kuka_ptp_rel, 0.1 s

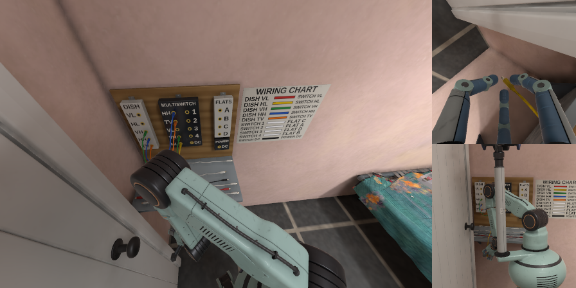R joints -37 59 134 14 -60 12, 342 248 731, 60 26 -76, 76 12 64, 25, tips 0 -20 146, 17 10 147, -18 11 147. Torso joints 288. Base. Head -25 43. Camera 47 175 1544, 66 -31 -69, -42 -91 0

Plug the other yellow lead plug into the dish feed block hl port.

PTP_REL {A1 0.73, A2 0.05, A3 -0.37, A4 -0.59, A5 0.28, A6 -0.25}
GRIP(25.2)
